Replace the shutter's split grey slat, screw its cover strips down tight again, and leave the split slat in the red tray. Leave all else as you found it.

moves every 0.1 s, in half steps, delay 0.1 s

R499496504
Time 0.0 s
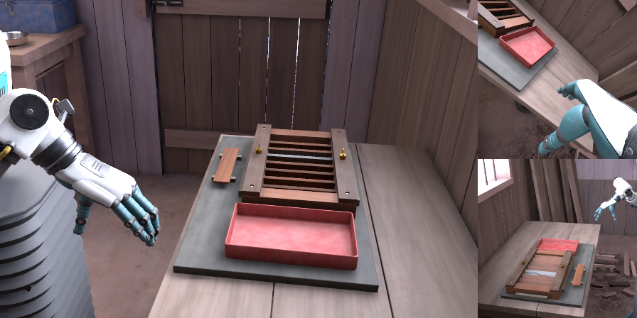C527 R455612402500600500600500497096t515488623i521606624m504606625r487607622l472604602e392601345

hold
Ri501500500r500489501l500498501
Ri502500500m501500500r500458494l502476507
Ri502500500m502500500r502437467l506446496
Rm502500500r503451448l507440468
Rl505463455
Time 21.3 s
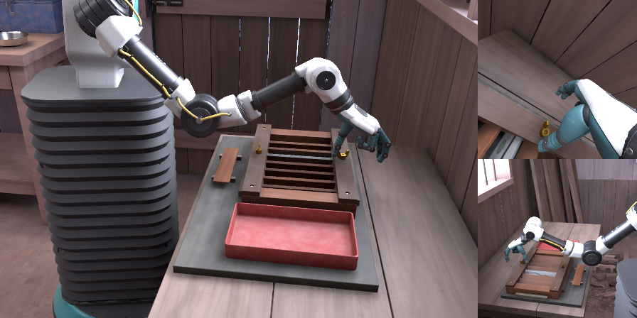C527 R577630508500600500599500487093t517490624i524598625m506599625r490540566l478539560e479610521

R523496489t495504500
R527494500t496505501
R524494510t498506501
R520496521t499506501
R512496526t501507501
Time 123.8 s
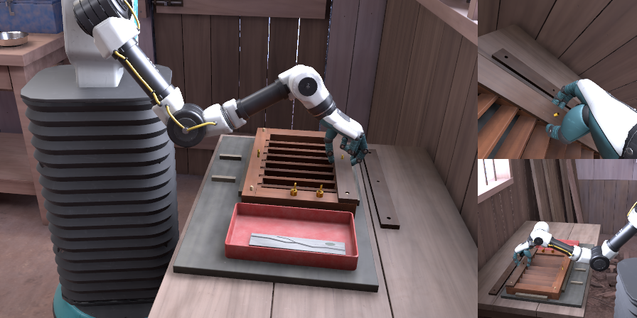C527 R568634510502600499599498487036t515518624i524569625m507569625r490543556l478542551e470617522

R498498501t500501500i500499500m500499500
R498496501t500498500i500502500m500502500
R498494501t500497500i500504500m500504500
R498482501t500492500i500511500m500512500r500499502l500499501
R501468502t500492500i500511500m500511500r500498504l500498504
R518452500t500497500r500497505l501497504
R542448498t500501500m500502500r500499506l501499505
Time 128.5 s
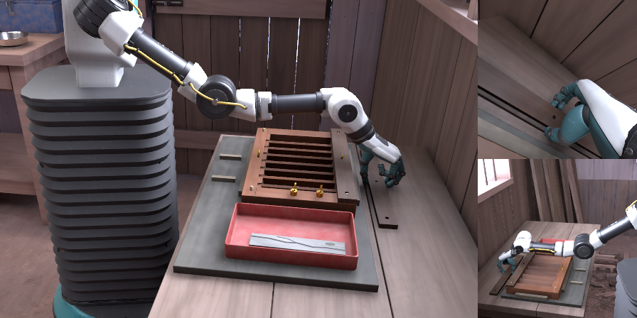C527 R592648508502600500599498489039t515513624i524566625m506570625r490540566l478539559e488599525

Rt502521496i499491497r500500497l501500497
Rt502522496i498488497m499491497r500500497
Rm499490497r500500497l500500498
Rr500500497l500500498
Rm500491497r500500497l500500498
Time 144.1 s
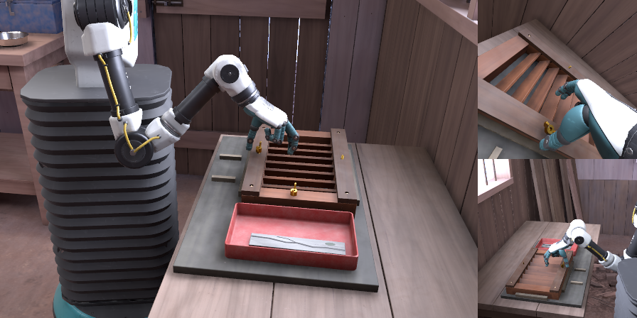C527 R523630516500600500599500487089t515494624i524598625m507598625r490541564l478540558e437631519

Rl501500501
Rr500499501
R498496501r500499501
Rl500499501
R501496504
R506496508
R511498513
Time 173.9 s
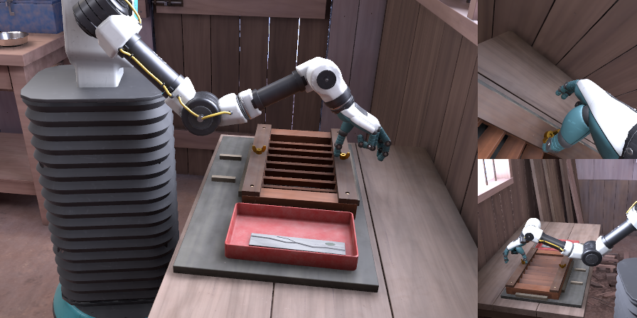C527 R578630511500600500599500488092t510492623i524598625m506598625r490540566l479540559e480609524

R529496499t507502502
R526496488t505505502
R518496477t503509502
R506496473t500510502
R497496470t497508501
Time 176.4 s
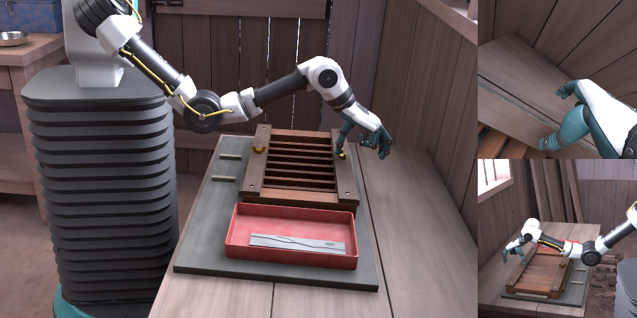C527 R579630512500600500599500488090t517493624i524598625m506598625r490540566l479540559e480609525

hold
R500496502t500504501
R503496503
R507496504t499504501
R509496504
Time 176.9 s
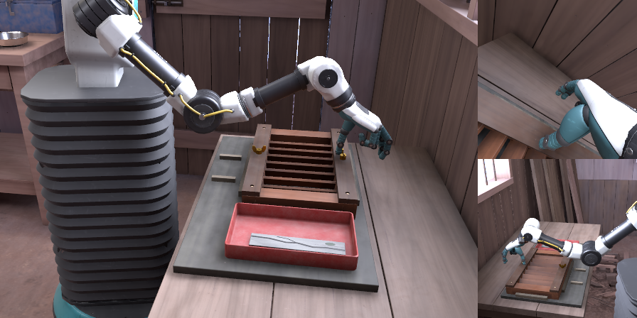C527 R579630512500600500599500488089t517495624i524598625m506598625r490540566l479540559e480609525

R508496502
R508496502t500505501
R508496500
R509496498
R509496496t500508502
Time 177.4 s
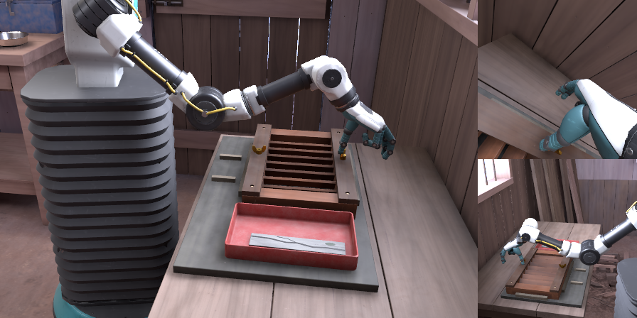C527 R581630512500600500599500488092t515492624i524598625m506598625r490540566l479540559e482606525

R509496496
R510496494t499510502
R506496493t499509502
R504494491t498509502
R504494491t497510502
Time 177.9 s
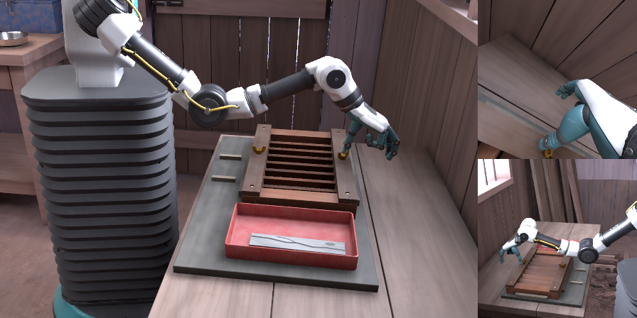C527 R583630512500600500599500487090t517493624i524598625m506598625r490540566l479540559e484605525

R505496489
R505496489t495511501
R503496486
R501496486t493512501
R499494485t491512501
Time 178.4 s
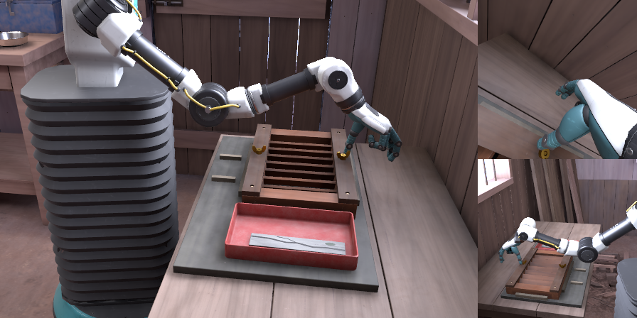C527 R584630510500600500599500487091t520493624i524598625m506598625r490540566l479540559e484604524

R500496502t489513501
R501496504t488512501
Rt487512501
hold
Rt489511500
hold
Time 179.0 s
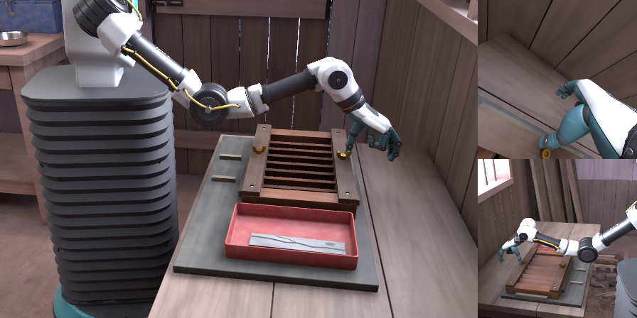C527 R584630511500600500599500487088t517496624i524598625m506598625r490540566l479540559e484604524

R501492496t488502500i500508499m500508500
R498484501498496500500t488501500
R489470504t489500499
R479450501t490500498
R465436492t491497498
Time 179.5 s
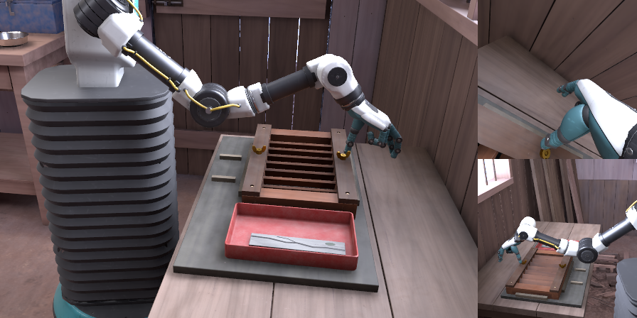C527 R583627512500600500599499488096t513495625i524606624m506606625r490540566l479540559e484605525

R447436481t497495498
R434442474t507495500
R429442469t509496500
R431442469
R435446470t503499500
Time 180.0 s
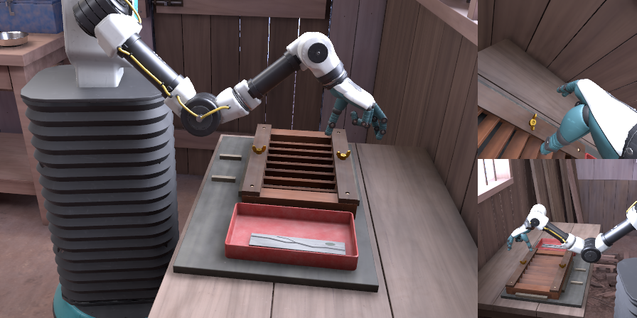C527 R569612505501600499599499488096t513489623i524606624m506606625r490540566l479540559e480608518

R442452474
R455464481
R472476489
R486488497
hold
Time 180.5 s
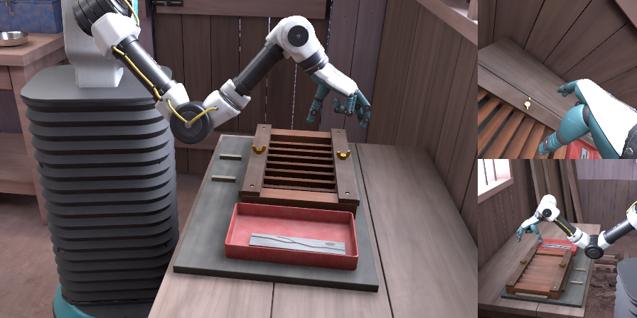C527 R559604500501600499599499488096t515488623i524606624m506606625r490540566l479540559e475609508

R498496501500498500500
hold
R498496501500500500500
hold
hold
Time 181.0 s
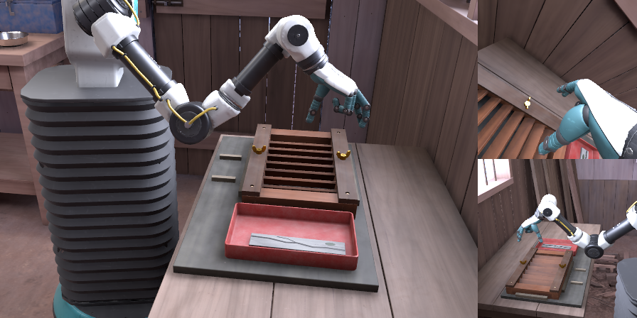C527 R558604500500600500599500489096t515488623i524606624m506606625r490540566l479540559e475609507

hold
hold
hold
hold
hold
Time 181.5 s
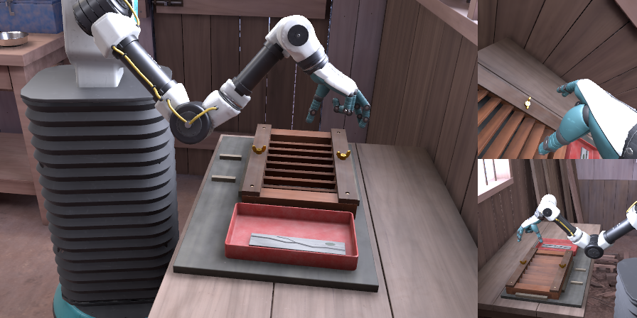C527 R558604500500600500599500489096t515488623i524606624m506606625r490540566l479540559e475609507

hold
hold
hold
hold
hold
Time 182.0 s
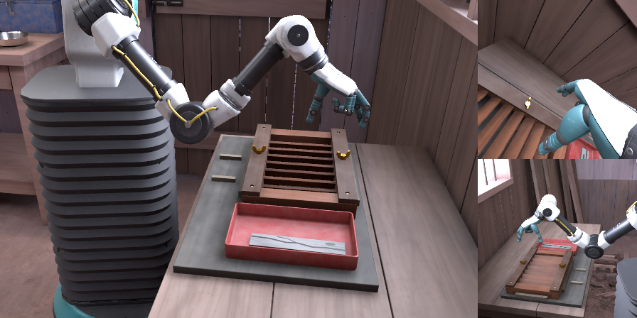C527 R558604500500600500599500489096t515488623i524606624m506606625r490540566l479540559e475609507

done
